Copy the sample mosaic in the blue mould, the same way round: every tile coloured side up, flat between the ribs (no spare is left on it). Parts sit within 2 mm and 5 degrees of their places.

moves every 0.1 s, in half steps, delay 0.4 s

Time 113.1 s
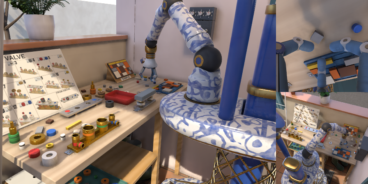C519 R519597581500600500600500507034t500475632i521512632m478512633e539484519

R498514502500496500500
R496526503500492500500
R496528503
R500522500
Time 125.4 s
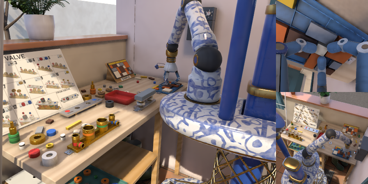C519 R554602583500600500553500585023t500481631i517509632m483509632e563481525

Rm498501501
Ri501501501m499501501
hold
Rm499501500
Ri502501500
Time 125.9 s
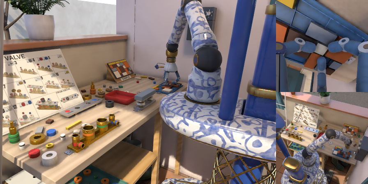C519 R554602583500600500553500585028t500478632i519511632m481510632e563481525

Rm499501500
hold
R497488504500498500500t500498500
R493468511500496500500
R476460535500476498500
R451466575500446498500
R435482605498420500500
R428492614498402500500t500501500
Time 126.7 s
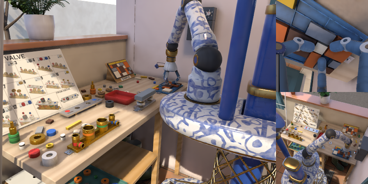C519 R553600584500600500552500585032t500476632i521512632m479512632e563481525

R430500610500400500500
R435508601502414502500
R445514588504432501500
R458524564508454501500
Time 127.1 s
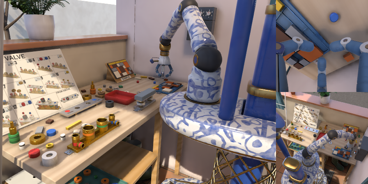C519 R543594600500600499511501599033t500475632i521512632m479512632e562487530

R473528540510474503500
R486518520508488503500
hold
R498500502
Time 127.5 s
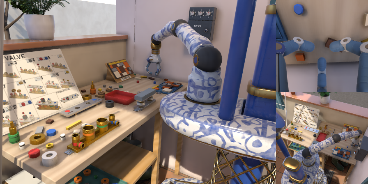C519 R530596619500600500455500589032t500476632i521512632m479512632e556512543

hold
hold
R502514500
R504528499
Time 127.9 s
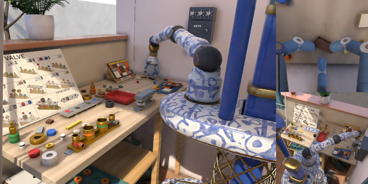C519 R528599623499600504448496585032t500476632i521512632m479512632e554520545

R504530499
R502524500
hold
R498504500
hold
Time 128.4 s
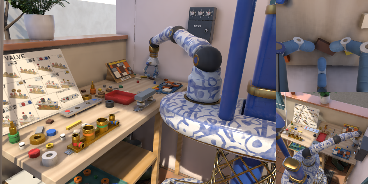C519 R528602623499600504448496585032t500476632i521512632m479512632e554521545

hold
Rt500502500i498499500m502499500
Rt500508500i493496500m507496500
Rt500501500i499500500m501500500
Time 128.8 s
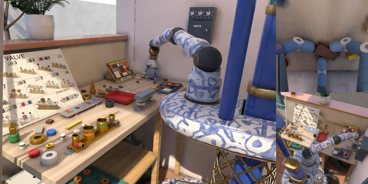C519 R528605623499600504448496585032t500476632i521512632m479512632e554522545

Rt500502499i497498498m503498498
Rt500501498i496498497m504498497
Rt500503499
hold
hold
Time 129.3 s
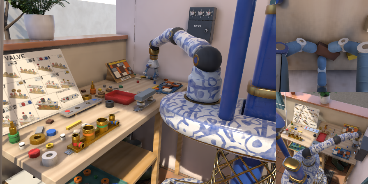C519 R528605623499600504448495585025t500480632i519510633m482510633e554522545

Rm505498498
Ri495498498
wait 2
R500484498498500498500
R501466494
R503450477496510499500i495499498
R506444455494522499500
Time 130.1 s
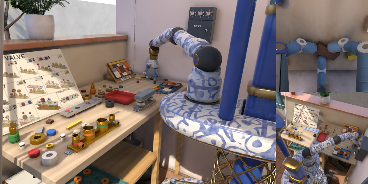C519 R528605623499600504448495585024t500481632i518510632m482509632e554522545

R508452422494540499500
R512466392496556501500m505499497e523370443
R516482375498568500500
R515492369498576500500
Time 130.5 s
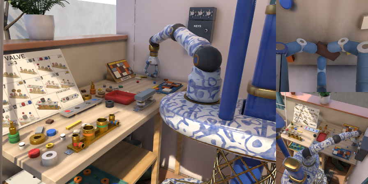C519 R529597620500600502452498588024t500481632i518509632m482509632e554517544

R513498369498578500500
R515502371498576500500
R514510379498566500500m505500498
R512520392498552500500
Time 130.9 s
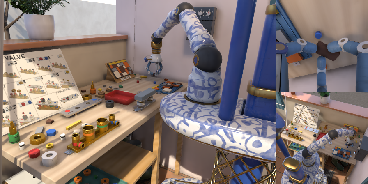C519 R531592598500600501492499600024t500481632i518509632m482509632e558492533

R508528424498532500500i494499497
R504532457498516498500
R502522484
R501508494498502500500
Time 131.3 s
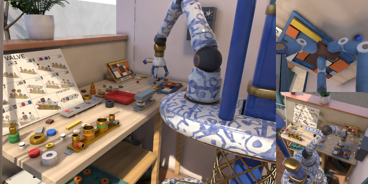C519 R534593572500600501541499591023t500481632i519509632m482509632e556476517

hold
R500500500
hold
R498508500
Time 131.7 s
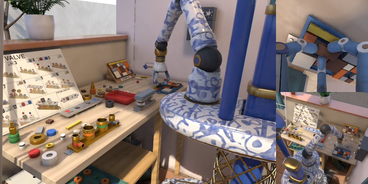C519 R535598564500600501552499586023t500481632i518510632m482509632e554473514

R498516498
R498518500
R500514500
hold
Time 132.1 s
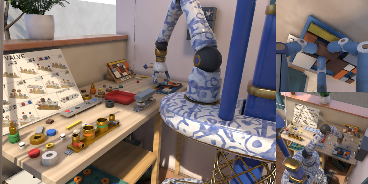C519 R535598564500600500552500586023t500481632i518510632m482509632e555474514

hold
R500500500i494500497
Rt500499500
Rt500499500i495500497m504500498
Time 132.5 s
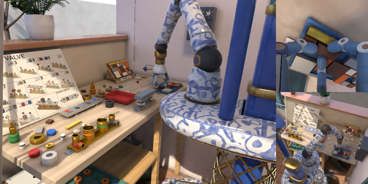C519 R534602564500600500552500586023t500481632i518510632m482509632e553475516

Rt500500501i499500499m502500499
Rt500500501i501500500m499500500
Rt500499500i502501501m499501500
Rt500498500m498501500
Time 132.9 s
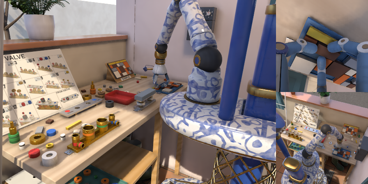C519 R534602564500600500552500586024t500481631i518510632m482509632e553475516

Rt500497499i502501500
hold
hold
Rt500499500
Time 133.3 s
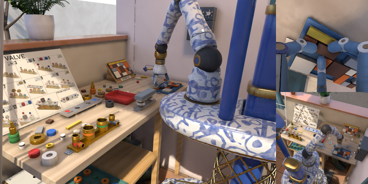C519 R534602564500600500552500586025t500480632i519510632m481510632e553475516

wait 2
R497480496
R492460489500498500500
R471454461500490500500m499501500
R447462432500484500500t500499501i500501500
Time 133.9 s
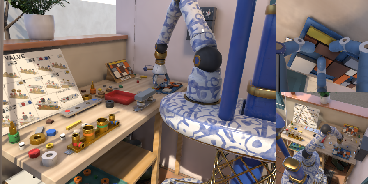C519 R534602564500600500552500586029t500478631i521511632m480510632e553475516

R430476412500476500500
R425488405500472498500
R425496403498468498500e481486462
R422498401498464500500
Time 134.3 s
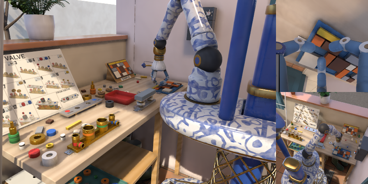C519 R530594558500600500548500588030t500477631i521511632m480511632e554471510

R424500401498462500500
R424500401498460500500
R422500401498458500500
R422500401498456500500
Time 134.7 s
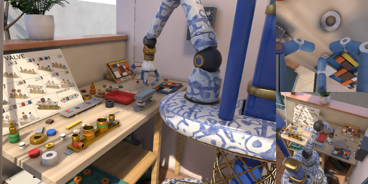C519 R514592538501600501528499596031t500477632i521512632m479511632e549467500

R422500401498454502500
R423500403498454502500
R423500403498454500500
R422500401500454500500
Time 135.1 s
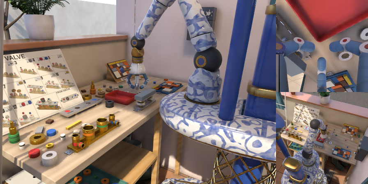C519 R498592517501600500498500600031t500477632i521512632m479511632e544466492

R423500403500456502500e455520484
R423500403498456502500
R423500403498458500500
R422500399498458500500
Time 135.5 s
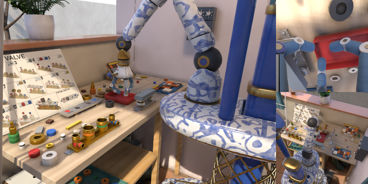C519 R481592496501600500465500594031t500477632i521512632m479511632e535468487

R422500401498462502500
R423500403500464502500
R420500402500466502500
R422504401498468502500
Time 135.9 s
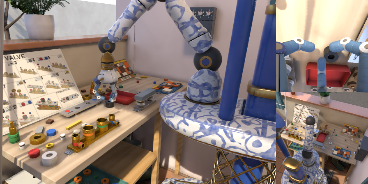C519 R465592475501600500437500578031t500477632i521512632m479511632e525473483

R428512411498474502500
R437522422500478502500
R456530443500486502500
R476534469
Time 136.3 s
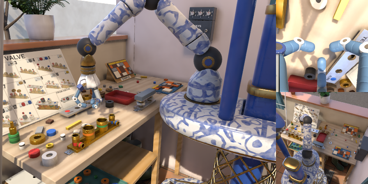C519 R448592454501600500419501559031t500477632i521512632m479511632e513481475

R491522491498498502500
hold
R500500502
hold
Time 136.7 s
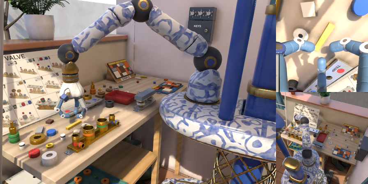C519 R437597439501600500412501547031t500477632i521512632m479511632e503493467

R500502500
R498512500e495510507
R498526500500498500500
R498528502
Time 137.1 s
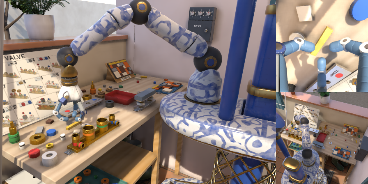C519 R436599438500600500412500547031t500477632i521512632m479511632e501495466

R500522500
hold
R500504500
R500500500
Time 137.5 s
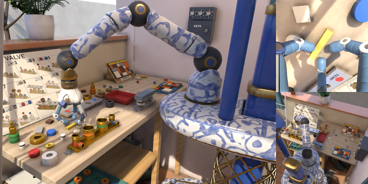C519 R436603439501600500411501546031t500477632i521512632m479511632e500497467

hold
Rt500503500i498499500m502499500
Rt500505500i493496500m504498500
Ri494497500m504498500
Rt500504500m504498500
Rt500503500i496498500m504498500
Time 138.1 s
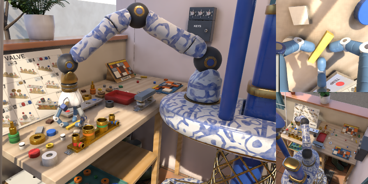C519 R436605439500600500411500546031t500477632i521512632m479511632e499499466

Rt500498500m504498500
Rt500499500i500499500m501500500
Rt500502499i498498498m503498498
Rt500504498i497498497m503498497
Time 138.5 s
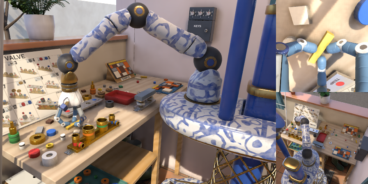C519 R436605439500600500411500546020t500482632i515509632m483509632e499499466

Rt500505498i496497497m504498497
Rm503498498
Ri498497499
hold
R500496500m501497500
R500482502
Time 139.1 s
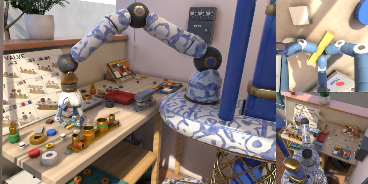C519 R436605439500600500411500546016t500482632i512508631m487508631e499499466

R505464505
R515448520
R530440540
R548448570
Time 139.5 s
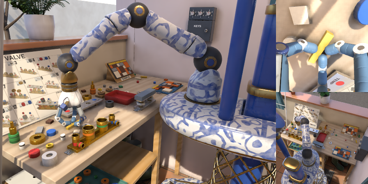C519 R436605439500600500411500546014t500482632i511508631m488508631e499499466

R565464592
R575482607
R577492611502502498500
R579498611e559462553
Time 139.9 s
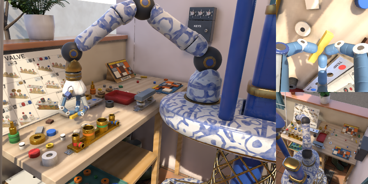C519 R440594445500600500411500546014t500482632i511508632m489508632e504491470

R579500611500502498500
R579500611500502498500
R577500609
R577500609500502498500
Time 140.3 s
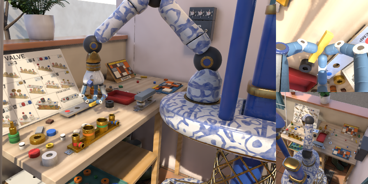C519 R455590467499600500412499547014t500482632i511508632m489508632e517478480

R577500611500504498500i500496499m499497499
R577500609
R577500609
R577500609502502498500e549494538
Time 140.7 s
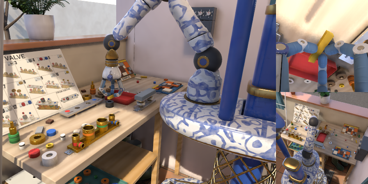C519 R472590490499600500412499547014t500482632i511508632m489508632e530472490

R575498607
R575500609500502498500
R577500609
R577500609502502500500
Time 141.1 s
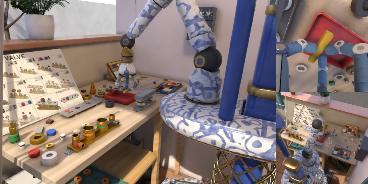C519 R488590514499600500413500549014t500482633i511508632m488508632e541469497

R575498609502504500500
R575500609
R575500609
R577500609e542526545
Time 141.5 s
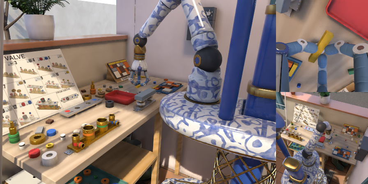C519 R505590537500600499413500550014t500482633i511508632m488508632e551469505

R575498609502502498500e542530547
R575500609
R573506607502502500500
R570516602
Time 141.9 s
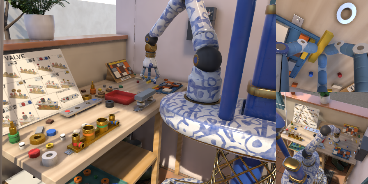C519 R521590560499600499414500551014t500482633i511508632m488508632e560472514

R562526591
R543536563
R521538534
R508526513
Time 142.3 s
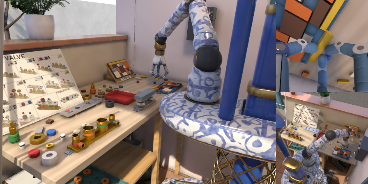C519 R537591583500600499415500552014t500482633i511508632m488508632e569480524

hold
hold
hold
hold
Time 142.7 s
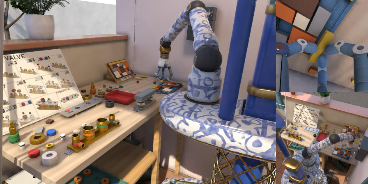C519 R545599595500600500415500552014t500482633i511508632m488508632e572489533

hold
R500508500500502500500
R500514500
R500514500
R500510500
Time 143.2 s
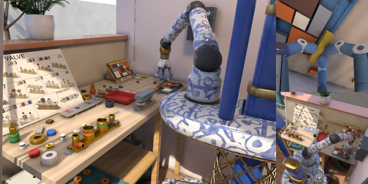C519 R545599595500600500415500552014t500482633i511508632m488508632e572490533

hold
hold
hold
R502500498
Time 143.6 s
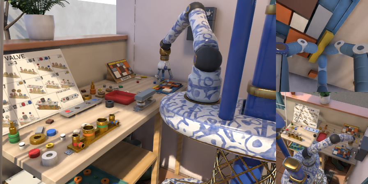C519 R545601595500600500415500553014t500482633i511508632m488508632e572491534

R502500498500498500500
hold
hold
Rt500503498i500497499
Rt500501499i500499500m500499500
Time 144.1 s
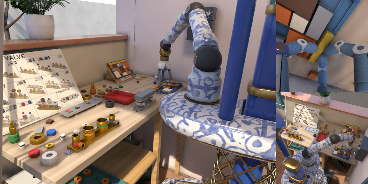C519 R545602595500600500415500553014t500482632i511508632m488508632e572491534

Rt500499500i501500500m499500500
Rt500498500i501501500m499501500
Rt500498500i502501500m498501500
Rt500497500i503502500m497502500
Rt500496500i504502500m496502500
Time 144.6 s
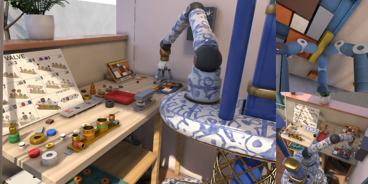C519 R545602595500600500415500552015t500482632i511508632m488508632e572491534

hold
hold
hold
hold
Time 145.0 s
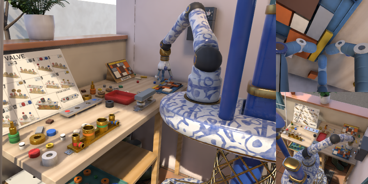C519 R545602595500600500415500553019t500480632i513509632m486509632e572491534

hold
R497478496t500497500i504502500m496502500
R490458487500502500500i505502501m496502501
R464452458500508500500t500499501
R438462427500516500500
